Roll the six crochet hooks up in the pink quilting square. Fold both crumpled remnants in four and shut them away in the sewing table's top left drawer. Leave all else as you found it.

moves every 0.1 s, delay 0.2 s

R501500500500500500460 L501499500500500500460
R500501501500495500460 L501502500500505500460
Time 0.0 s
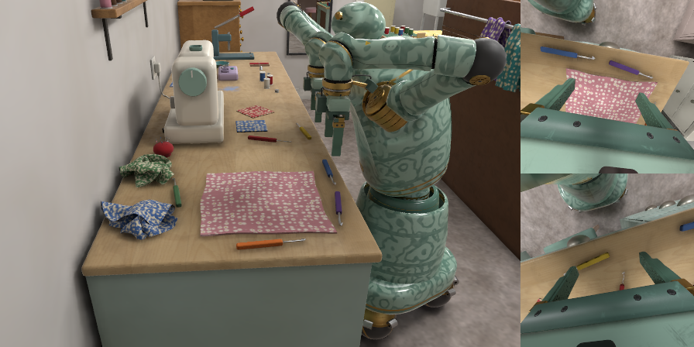C527 R543618583500600501501501400110e523547652 L541603490499600499501499400110e611549473

R499502502500488500460 L501505499500511500460
R498503503500483500468 L502508498500516500474
R498504503500481500500 L502508497500518500500
R498504503500481500500 L503508497500518500500
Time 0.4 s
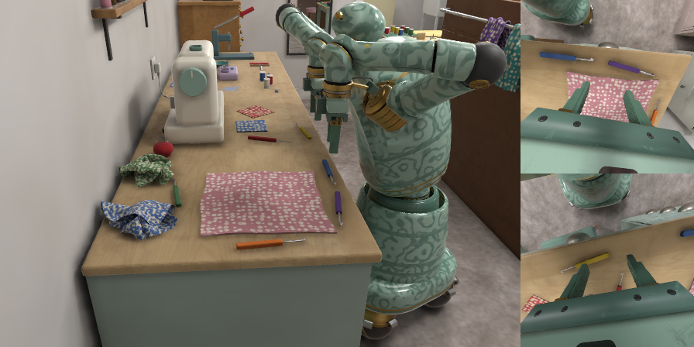C527 R543618584500600500509500400068e522549652 L541604490499600499494499400061e611550472

R498504503500482500500 L502508498500518500500
R498504503500481500500 L502509498500518500500e498519489
R498504503500481501500 L502508498500518500500e498519489
R498504503500481501500 L503508498500518500500
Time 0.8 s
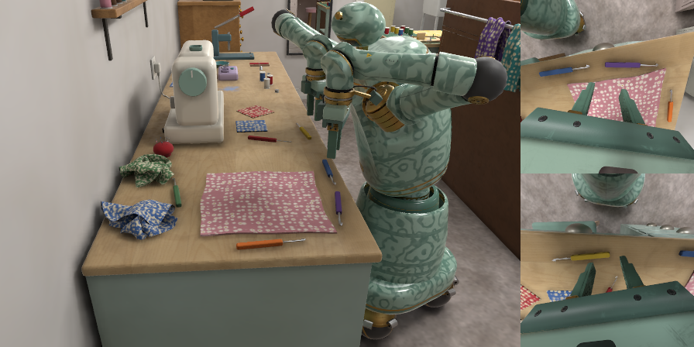C527 R542620585500600500538500408045e518554653 L542608488499600500465499406045e611557467

R499504503500482500500 L503508498499518500500
R499504503500481500500e493516500 L502509498499518500500
R498504503500481500500e493516501 L502508497500517499500
R498504503501482500500e493515502 L502508497500518499500
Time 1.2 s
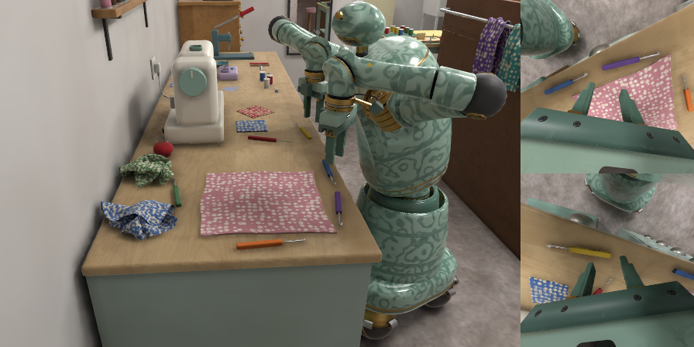C527 R541622586500600500562500422045e515559654 L543612487499600499442499419045e611564463

R498504503501482500500 L503508497500518500500
R498504502500481500500 L503508498500518500500
R498504503500481500500 L502508498500517500500
R498504503500481500500 L502508498500517500500e500513496
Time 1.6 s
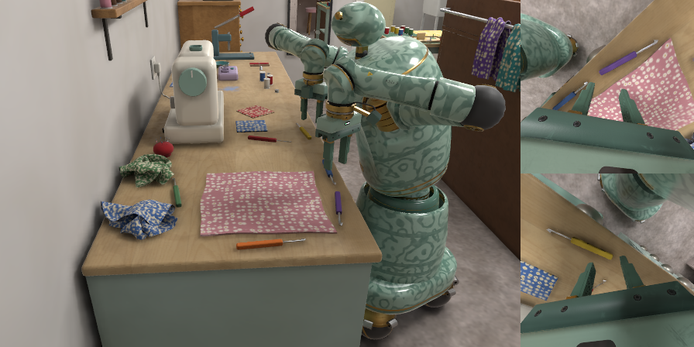C527 R540624587500600501581500441045e512566655 L543616486499600500423500436045e611570461

R499503503500482501500 L503508497500518500500e501514496
R499503503500482501500 L503508498500518500500
R498504503500481500500 L502509498500518500500
R498505503500481500500 L502509498500517500500
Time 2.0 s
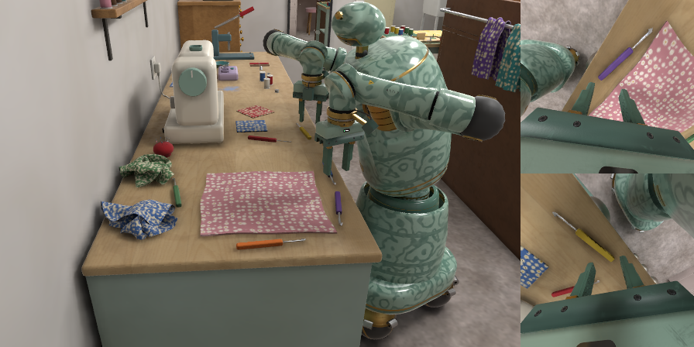C527 R539625588500600500593500462045e510571655 L544619485500600500411500455045e611575460

R498504503500481500500e496517501 L502508497500518500500
R498503503500482500500 L503507497499518500500
R498504503500482500500 L502508498499518500500
R498504503501481500500 L502508498500517500500
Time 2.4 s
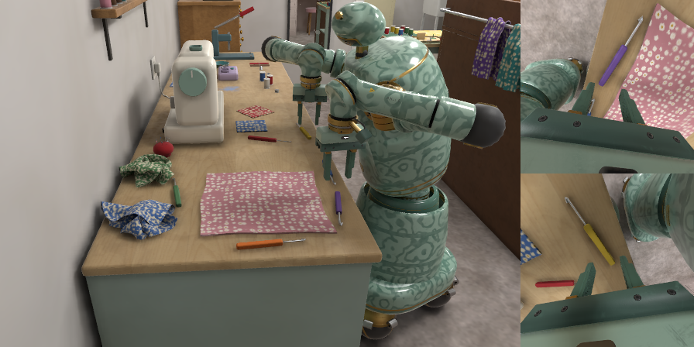C527 R538627589500600500600500492045e509577656 L545623484500600500401500483045e612579459

R499504503501481500500 L502508497500517500500e501510499
R499503502500486500500 L502506498500513500500e501509499
hold
L501500500500502500500
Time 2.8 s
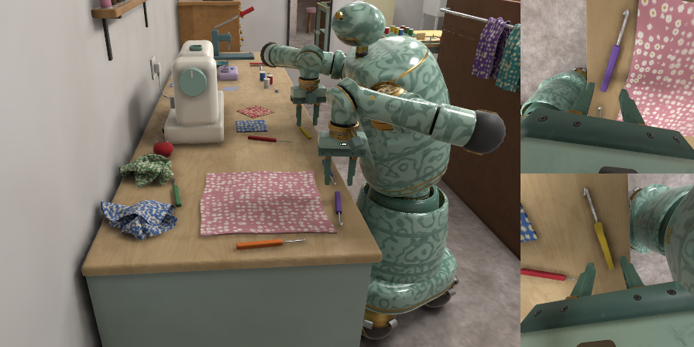C527 R537629591500600500598500519045e508583657 L546627483500600500400500508045e613582459

hold
hold
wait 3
R501499500 L501499500
hold
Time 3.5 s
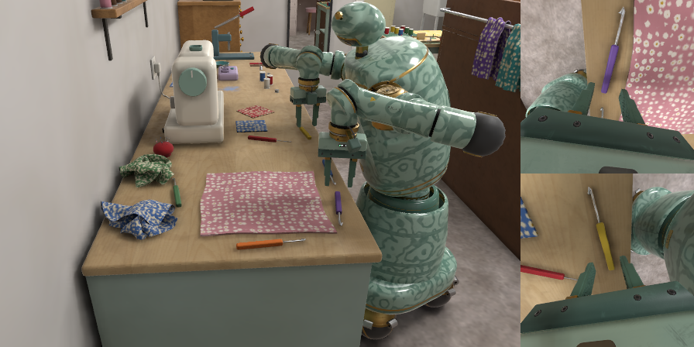C527 R537629591500600500598500521045e508584657 L546627483500600500401500511045e613584459

hold
R501501500 L501502500
R501512500 L502514500
R502523500e498522498 L502526500
R502523500e498523499 L501526500
R501515501e499515500 L501517501
